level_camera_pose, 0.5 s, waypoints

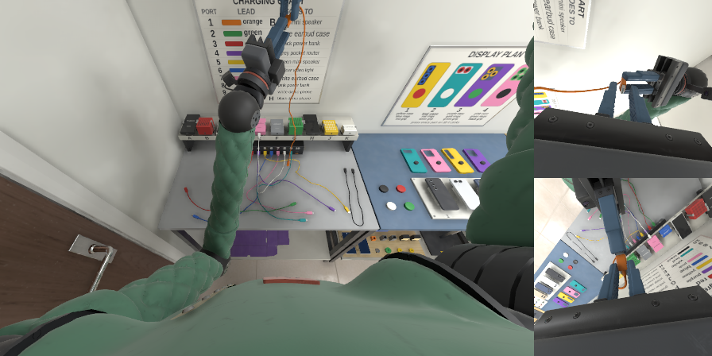R 48 124 529, 0 100 1, -86 0 50, 15. L 33 150 503, 44 -46 77, -23 -89 -40, 21. Base. Head -9 54. Camera 1550, 0 82 58, 100 0 0
R512531382500600501414500550015 L508538376544454577477411460021 B500500500 E500500

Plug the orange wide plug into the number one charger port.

R512531382500600501414500550000 L503542367545454577477411460021
